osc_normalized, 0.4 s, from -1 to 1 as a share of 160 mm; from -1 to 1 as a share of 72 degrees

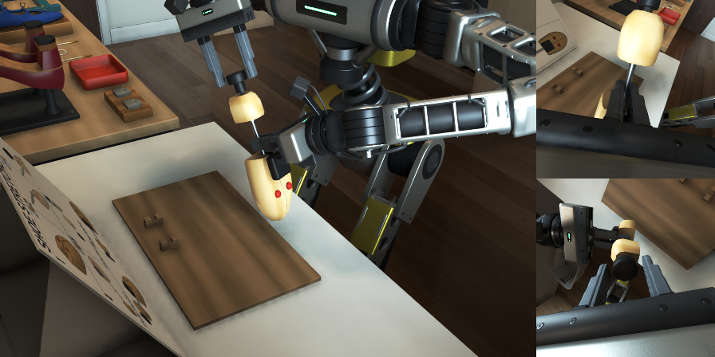R 364 23 1033, -2 39 -92, 46 -81 -36, 46. L 360 73 925, 8 -91 -41, -100 -8 0, 7. Base. Camera 1029 693 1418, -63 -57 -53, -67 74 0

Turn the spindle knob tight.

[0.001, 0.000, 0.001, 0.017, -0.254, 0.595, 0.17, 0.000, 0.000, 0.000, 0.000, 0.000, 0.000, 0.99, 0.000, 0.000, 0.000]
